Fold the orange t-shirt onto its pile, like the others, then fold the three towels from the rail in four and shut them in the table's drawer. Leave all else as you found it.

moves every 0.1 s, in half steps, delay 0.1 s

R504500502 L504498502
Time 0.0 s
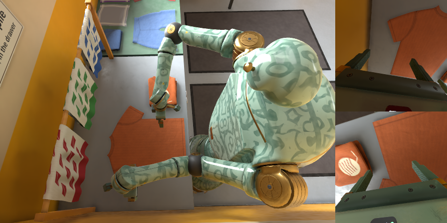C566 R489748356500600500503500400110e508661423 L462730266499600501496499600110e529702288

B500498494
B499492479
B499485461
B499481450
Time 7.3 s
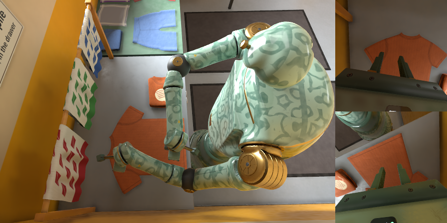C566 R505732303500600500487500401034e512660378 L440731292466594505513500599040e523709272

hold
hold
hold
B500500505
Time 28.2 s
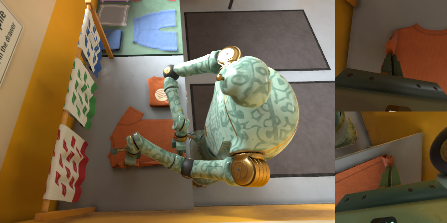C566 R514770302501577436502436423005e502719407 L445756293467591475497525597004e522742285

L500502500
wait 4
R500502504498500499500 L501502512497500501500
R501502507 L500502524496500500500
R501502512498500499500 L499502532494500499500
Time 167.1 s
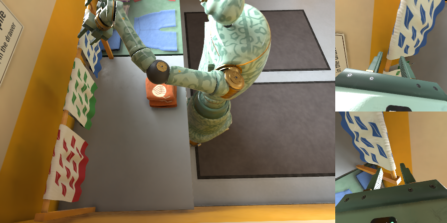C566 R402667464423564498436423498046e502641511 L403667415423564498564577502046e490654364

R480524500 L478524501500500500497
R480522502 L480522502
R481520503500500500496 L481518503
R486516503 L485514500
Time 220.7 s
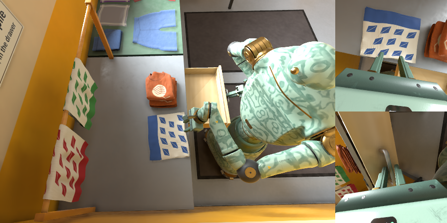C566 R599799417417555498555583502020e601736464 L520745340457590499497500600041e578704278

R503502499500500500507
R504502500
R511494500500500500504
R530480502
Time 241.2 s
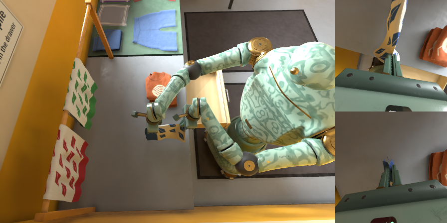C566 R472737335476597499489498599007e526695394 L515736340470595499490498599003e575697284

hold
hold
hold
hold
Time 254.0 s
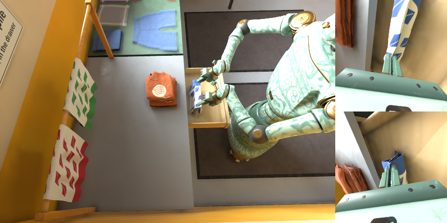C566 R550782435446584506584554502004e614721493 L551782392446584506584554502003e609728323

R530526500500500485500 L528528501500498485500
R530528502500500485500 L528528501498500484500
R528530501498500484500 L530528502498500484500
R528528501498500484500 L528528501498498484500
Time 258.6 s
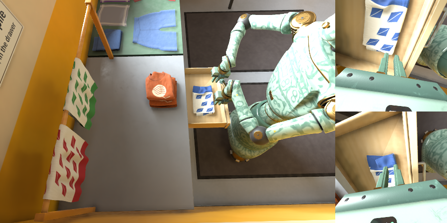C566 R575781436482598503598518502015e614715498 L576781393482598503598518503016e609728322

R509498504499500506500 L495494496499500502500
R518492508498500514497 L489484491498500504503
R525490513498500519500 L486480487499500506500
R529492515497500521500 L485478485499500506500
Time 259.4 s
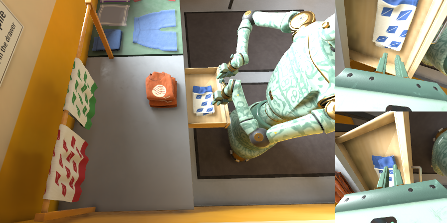C566 R585778440458591500591542502012e628716509 L570773388475597502597525503022e606723317

R542504514499500532500 L475466478498500510500
R546510514499500532500 L475466478498500510504
R545518513499500532500 L474464480498500510500
R541522511499500532493 L476466481498498510500
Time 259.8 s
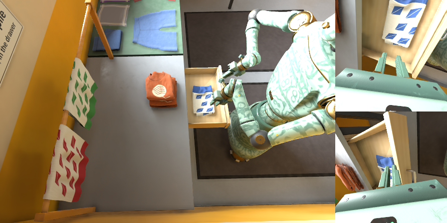C566 R594779443438578499578562502007e639719513 L565765383468595501595532502026e604719314

R529526508500500530500 L478468481499498508500
R515532505500500524500 L478470480497500507503
R504542500500500515500e505518489 L480472480497500507500
R498552499500500509500e496516485 L480474485499500506500
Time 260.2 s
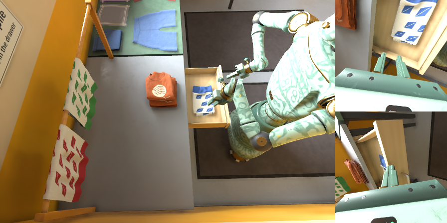C566 R600785445424565499565576501000e644724512 L560757379462592499592538502029e603715311

R493556501500500504500e496518485 L484480486499500506500
R494552499499500502500e497516486 L488484488
R496532500499498502500e497508492 L493492495498500504500
R498512499 L498498499499500502500
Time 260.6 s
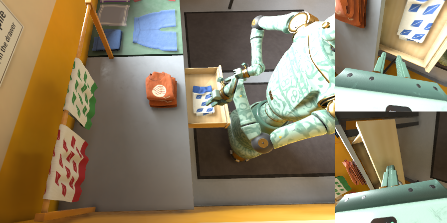C566 R598795444421562498562579501000e643728509 L557753376458591499591542502029e602713309

R500504500500500500500
hold
L498500499500500500503
R491500500 L495490498501500503500
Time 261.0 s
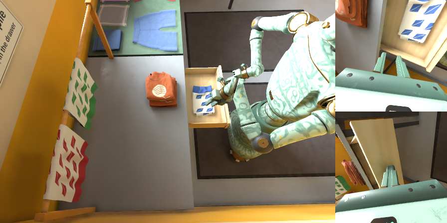C566 R598796444421561498561579502000e643728508 L557753376458591499591542502029e602714309

R480500500 L489476495500500504500
R474502500 L485468494500500504500
R470502498 L483466495500500504500
R468502499 L481462494499500506500
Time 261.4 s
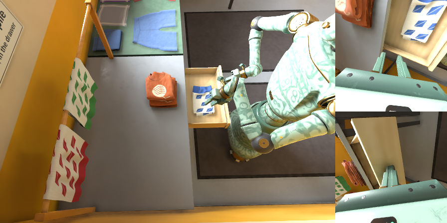C566 R594796444421562498562579502000e641728508 L554747375455589499589545502032e601710309

R457502499 L477458492499500506503
R454502500 L475454491499500506500
R452502499 L475452491499500506500
R450502500 L474450491499500506500
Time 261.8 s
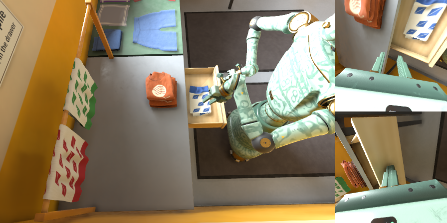C566 R587796444422562498562578502000e638727507 L550737374451587499587549502035e599705308

R446502498e471490492 L472446490500500509500
R445502500 L472444490500500509500
R444502499 L470440489500500509503
R444500499 L470438489500498509500
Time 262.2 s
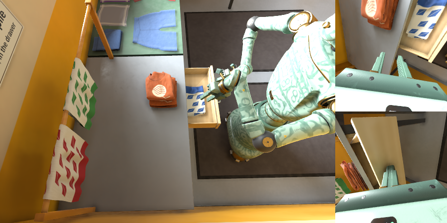C566 R577796444422562498562578502000e632725505 L544725372446584499584554502035e597698307

R444500499 L468438488499498508503
R441500500 L468438488499500508500
R439500500 L468436488500500509500
R439500500 L469436491500500509500
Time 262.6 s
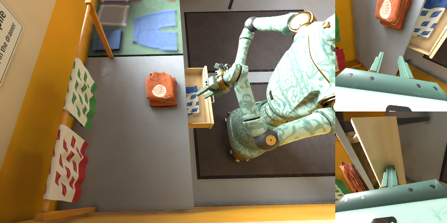C566 R566796444422562498562578502000e628725503 L537710369441581498580559502040e596691308

R441500500499502502500e470490485 L469436491500500511503
R441500500 L468436488500500511500
R441500500 L468438488500500509500
R443500501 L470440489500500509500
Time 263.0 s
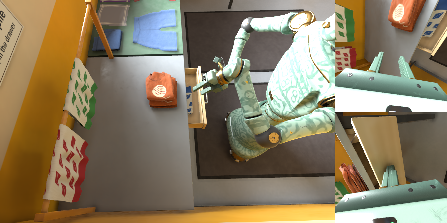C566 R555796443422562498562578502000e622723499 L530696367435576498576565502043e595684309

R445500500 L472442490500500509500
R445500500 L472442490500500509500
R447500501 L472444490499500508504
R449500502 L474448491499500508500
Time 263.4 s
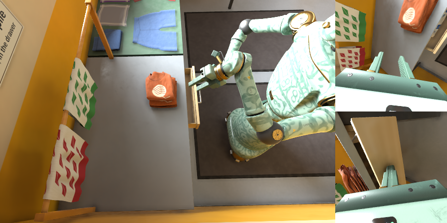C566 R544796443422562498562578502000e618723495 L524683365431572498572569502044e594677311

R454500501e475488482 L475450491500500509500
R455498502 L475452491500500509500
R456498500 L477456492499500508500
R460498502 L481460494499500506500
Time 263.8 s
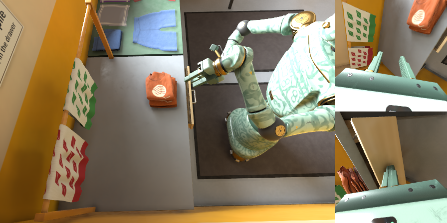C566 R535796443422563498562578502000e613721491 L519671363427568498568573502047e594672314

R464498502 L483464495499500506503
R466498503 L485468495500500504500
R469498502 L486472496500500504500
R480498502 L491484496
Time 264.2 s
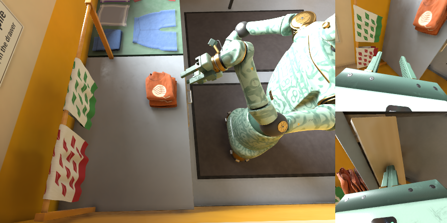C566 R529796443422563498563578502000e611721488 L515663362424565498565576502050e594668316

hold
hold
hold
R490498502
R486498503
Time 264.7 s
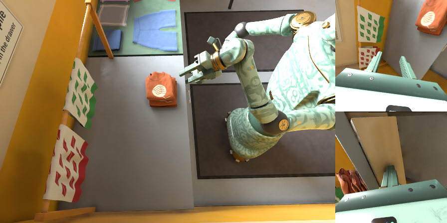C566 R528796443422563498563578502000e610721487 L514662361424565498565576502050e594668316

R481498503
R481498503
R481498503
R481498503
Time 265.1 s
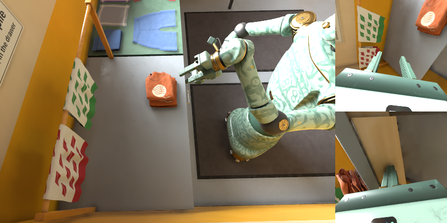C566 R526796443422563498562578502000e609721486 L514662361424565498565576502050e594668316

R481498503
R481498503
R481498503500502504500
R481498503
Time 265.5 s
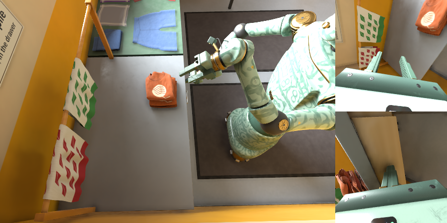C566 R523796443422562498562578502000e608721484 L514662361424565498565576502050e594668316

R481498503
R479498504
R500504500500500500500
R499500502501502503500
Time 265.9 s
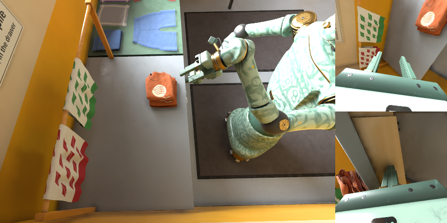C566 R522796443422562498562578502000e608721484 L514662361424564498564576502050e594668316

hold
hold
hold
hold
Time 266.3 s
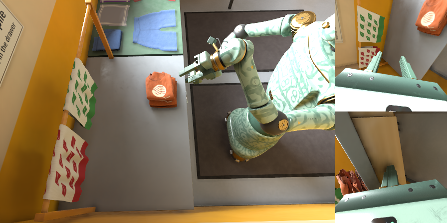C566 R522796443421562498562579502000e608722484 L514662361424565498565576502050e594668316

R514488502499500502510
R532478501499500502508
R544472500
R545470498
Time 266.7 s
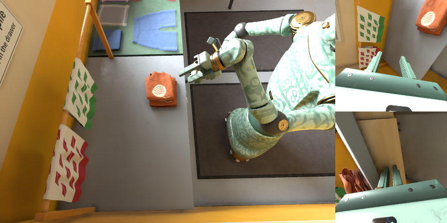C566 R527793443421561498561579501006e611720490 L514662361424565498565576502050e594668316

R537466496500500500505
R528458495500500500511
R521448492
R516442488501500498505e495466522
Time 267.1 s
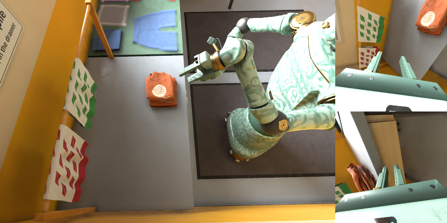C566 R534784442421561498561579501017e614717496 L514662361424565498565576502050e594668316

R514432484500500496500
R512426483500500496507
R511420481
R509416480501500498503
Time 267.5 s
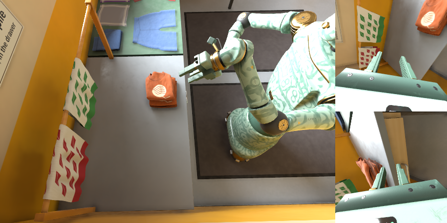C566 R537768439422563498563578501029e612710500 L514662361424565498565576502050e594668316

R503414479e483458504
R498414480501500498503e480456500
R494412480e480458496
R490412478e477458492
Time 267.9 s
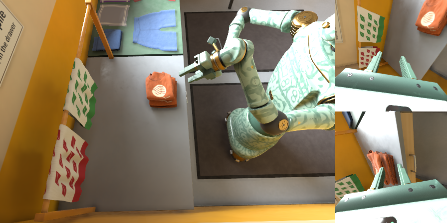C566 R537747434423564499564577501035e609702500 L514662361424565498565576502050e594668316

R484410478
R481410479500500500505
R478410480
R477410479499500502503
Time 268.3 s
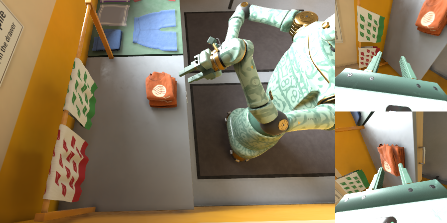C566 R533727429423564499564577501040e603693496 L514662361424565498565576502050e594668316

R475410478
R475412478500500500500
R477414479
R479414478500500500503e481446470
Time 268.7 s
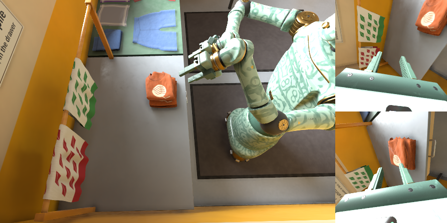C566 R528710425423564498564577501043e598684491 L514662361424565498565576502050e594668316

R479418478e483444469
R479420478
R480424480
R480428480
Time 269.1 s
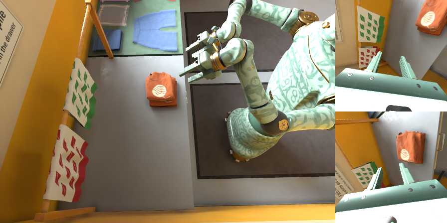C566 R523692420423564499564577501046e595673484 L514662361424565498565576502050e594668316

R480432480
R482434481499498502503
R483438484
R483442484
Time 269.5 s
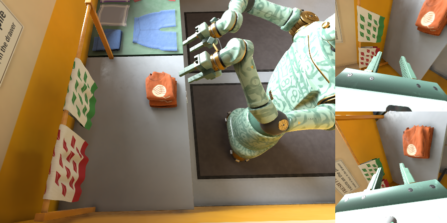C566 R518677416423564498564577502049e593666476 L514662361424565498565576502050e594668316

R485448485
R487454485
R486456487
R488464488
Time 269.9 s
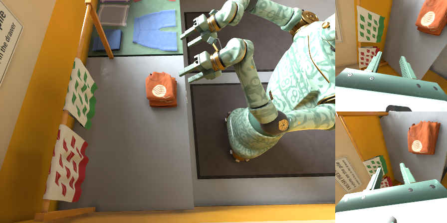C566 R515665413423564498564577502049e593660469 L514662361424565498565576502050e594668316

R494480493
hold
R501500503
hold
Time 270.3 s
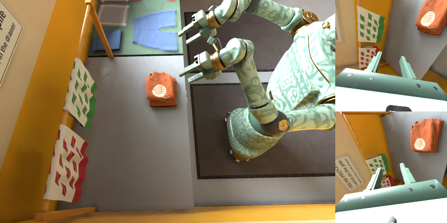C566 R513661412423564498564577501049e593658467 L514662361424565498565576502050e594668316

hold
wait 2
R504500502
hold
hold
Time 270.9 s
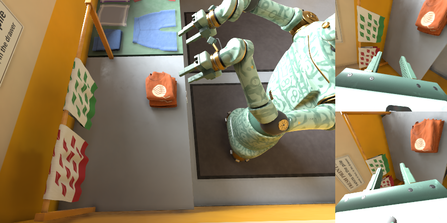C566 R513661412423563498563577501049e593658467 L514662361424565498565576502050e594668316

R503502499
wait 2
B501500500
B502500500
B504501500
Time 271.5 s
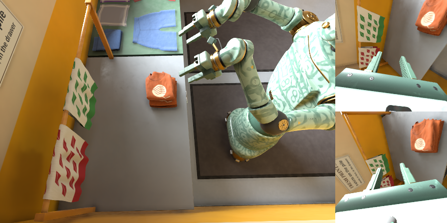C566 R513661412423563498563577501049e592658467 L514662361424565498565576502050e593668316

B505501500
B506501500
B507502500
B508502500
